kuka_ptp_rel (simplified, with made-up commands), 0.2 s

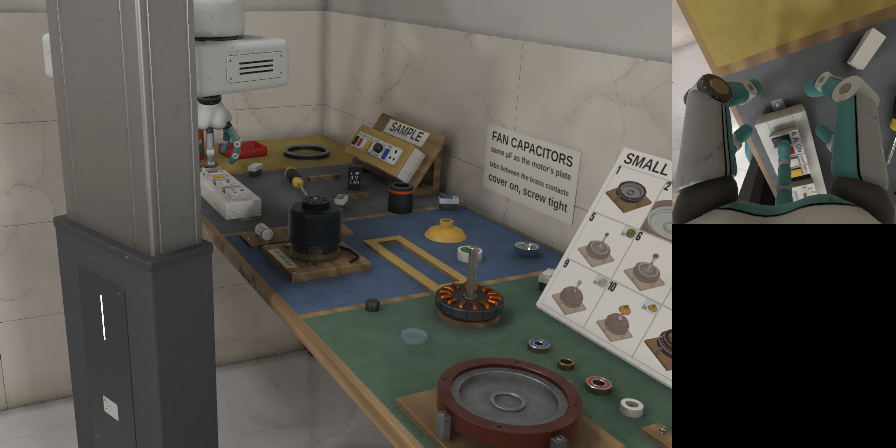R joints -51 59 98 0 11 144, 416 447 78, 14 17 -98, -4 -98 -18, 81, tips 0 -52 146, 49 -16 146, 31 43 147, -23 33 142, -50 -16 146. Torso joints 860. Base. Camera -742 -1060 544, 69 64 -32, 68 -73 2

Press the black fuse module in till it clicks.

PTP_REL {A1 -0.08, A2 -0.06, A3 0.68, A4 -0.09, A5 -0.63, A6 0.17}
GRIP(102.9)
SET_ring({ring_x -1.3, ring_y 1.3, ring_z -0.3})
